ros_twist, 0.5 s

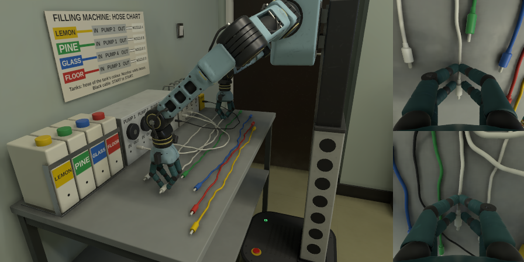R 380 -148 30, 0 5 -100, 100 4 1, 0, tips 19 -4 131, 19 6 132, -19 11 130, -19 -12 130. L 352 515 28, 1 -5 -100, -100 -3 -1, 0, tips 19 6 131, 19 -6 132, -19 -11 131, -19 12 130. Base. Camera -58 1178 501, 38 -85 -37, -92 -40 -5

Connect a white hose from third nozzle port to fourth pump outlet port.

right_twist: {linear: {x: -0.086, y: -0.004, z: 0.122}, angular: {x: 0.01, y: 0.00, z: 0.61}}
right_gripper: {position: 0.000}
right_thumb: {thumb_x: 0.000, thumb_y: 0.000, thumb_z: 0.000}
right_index: {index_x: 0.000, index_y: 0.000, index_z: 0.000}
right_middle: {middle_x: 0.000, middle_y: 0.000, middle_z: 0.000}
right_ring: {ring_x: 0.000, ring_y: 0.000, ring_z: 0.000}
left_twist: {linear: {x: -0.186, y: -0.047, z: 0.123}, angular: {x: 0.00, y: 0.00, z: -0.33}}
left_gripper: {position: 0.000}
left_thumb: {thumb_x: 0.000, thumb_y: 0.000, thumb_z: 0.000}
left_index: {index_x: 0.000, index_y: 0.000, index_z: 0.000}
left_middle: {middle_x: 0.000, middle_y: 0.000, middle_z: 0.000}
left_ring: {ring_x: 0.000, ring_y: 0.000, ring_z: 0.000}
cmd_vel: {linear: {x: 0.000, y: 0.000}, angular: {z: 0.000}}
